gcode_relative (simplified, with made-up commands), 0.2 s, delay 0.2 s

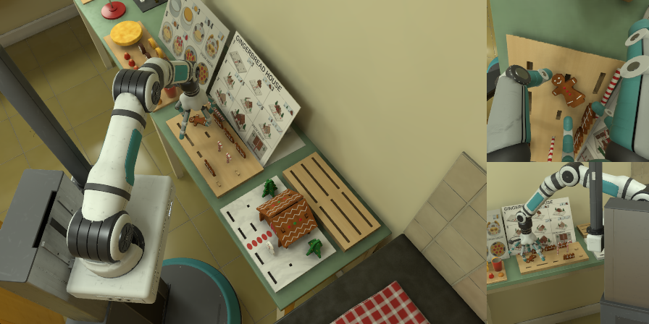R 124 652 52, 0 0 -100, 100 -7 0, 89, tips 0 -53 146, 113 -37 129, 31 43 146, -31 43 146, -113 -36 129. Base. Camera 463 -302 1370, -9 50 -86, 99 9 -6

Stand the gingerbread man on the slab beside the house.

G91 G1 X-0.4 Y0.2 Z-7.6 A0.4 B0.1 C0.5 S89.7
